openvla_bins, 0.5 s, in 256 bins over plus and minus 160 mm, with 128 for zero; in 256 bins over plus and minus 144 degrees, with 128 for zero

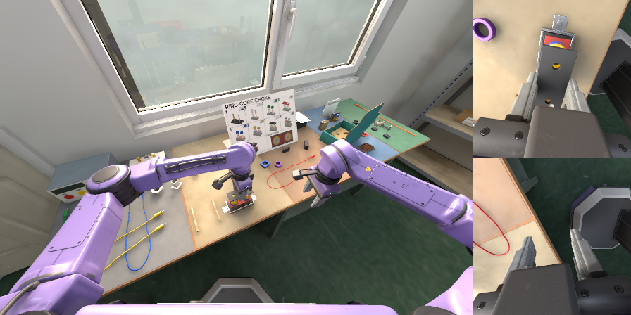R 268 141 567, 0 68 73, 18 72 -67, 51. L 12 138 620, 0 68 73, 41 67 -62, 39. Base. Head 0 47. Camera 1394, 0 -68 -73

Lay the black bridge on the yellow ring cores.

128 128 128 128 128 128 138 128 133 134 128 128 128 91 128 128 128 128 128
